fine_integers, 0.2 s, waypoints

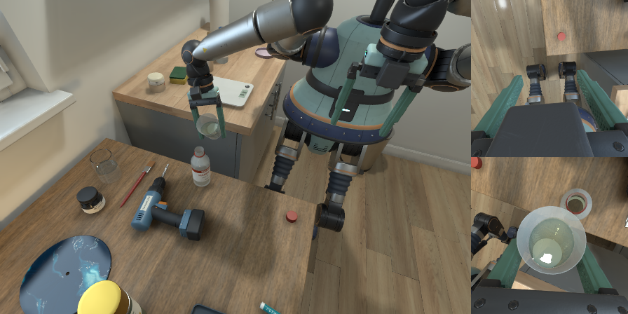R 343 -355 166, 18 26 -95, 24 -95 -22, 58. L 411 -8 368, 0 0 -100, 0 -100 0, 80. Camera 840 -119 650, -65 -21 -73, -34 94 4
34277,-35457,16567,-28623,-3135,-3044,5845,41085,-785,36776,31409,26,5,8000

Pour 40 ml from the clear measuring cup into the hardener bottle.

34450,-36163,14776,-28674,-2791,-2367,5675,41089,-782,36774,31411,26,0,8000
